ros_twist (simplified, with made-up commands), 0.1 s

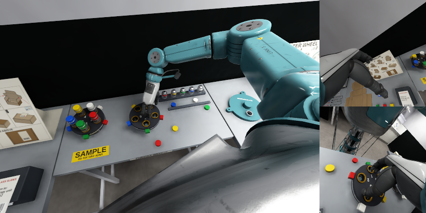R 407 -179 115, 0 0 -100, -54 84 0, 66, tips 15 6 125, 23 87 125, 6 87 125. L 446 351 529, 0 0 -100, -100 0 0, 96, tips 15 12 123, 21 -106 124, 4 -106 125. Base. Head -31 54. Camera 105 -38 587, 51 -31 -81, -52 -85 0

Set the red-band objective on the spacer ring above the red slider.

right_twist: {linear: {x: 0.112, y: -0.142, z: -0.022}, angular: {x: 0.00, y: 0.02, z: -1.60}}
right_gripper: {position: 0.044}
right_thumb: {thumb_x: 0.000, thumb_y: 0.014, thumb_z: 0.001}
right_index: {index_x: 0.000, index_y: -0.021, index_z: 0.001}
right_middle: {middle_x: 0.000, middle_y: -0.039, middle_z: 0.001}
left_twist: {linear: {x: 0.000, y: 0.000, z: 0.000}, angular: {x: 0.00, y: 0.00, z: 0.00}}
left_gripper: {position: 0.096}
left_thumb: {thumb_x: 0.000, thumb_y: 0.000, thumb_z: 0.000}
left_index: {index_x: 0.000, index_y: 0.000, index_z: 0.000}
left_middle: {middle_x: 0.000, middle_y: 0.000, middle_z: 0.000}
cmd_vel: {linear: {x: 0.000, y: 0.000}, angular: {z: 0.00}}
head: {pan: 0.00, tilt: 0.00}
